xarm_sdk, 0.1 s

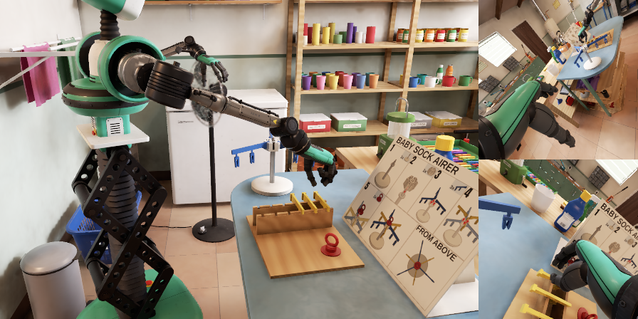R 433 -581 123, 11 2 -99, 93 -36 10, 16, tips 15 32 124, 23 62 126, 6 62 125, -10 40 66, -21 39 60. L 495 222 306, 8 -25 -97, -33 91 -26, 96, tips 15 12 123, 21 -106 124, 4 -106 125, -13 -107 122, -28 -104 102. Base. Camera -303 -1360 585, 48 81 -35, 86 -51 -1
right.set_servo_cartesian([432.9, -581.2, 123.3, 174.3, -3.6, 69.3])
right.set_gripper_position(137)
right.move_thumb(15.0, 31.5, 124.4)
right.move_index(23.2, 61.8, 125.7)
right.move_middle(6.3, 62.3, 125.5)
right.move_ring(-9.8, 40.1, 66.2)
right.move_little(-21.4, 38.8, 59.8)
left.set_servo_cartesian([494.6, 221.6, 305.6, -165.1, -0.6, -160.2])
left.set_gripper_position(850)
left.move_thumb(15.0, 12.0, 123.1)
left.move_index(21.1, -105.7, 124.2)
left.move_middle(4.0, -106.2, 125.3)
left.move_ring(-12.5, -106.9, 121.5)
left.move_little(-28.1, -104.4, 102.2)
base.move(0.0, 0.0, 0.0)

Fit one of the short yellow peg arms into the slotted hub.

right.set_servo_cartesian([433.0, -581.2, 108.6, 174.5, -3.4, 69.1])
right.move_thumb(15.1, 31.2, 124.4)
right.move_ring(-9.8, 40.1, 65.5)
right.move_little(-21.2, 38.7, 59.8)
left.set_servo_cartesian([494.6, 222.0, 305.6, -165.1, -0.6, -160.2])
base.move(0.0, 0.1, 0.0)
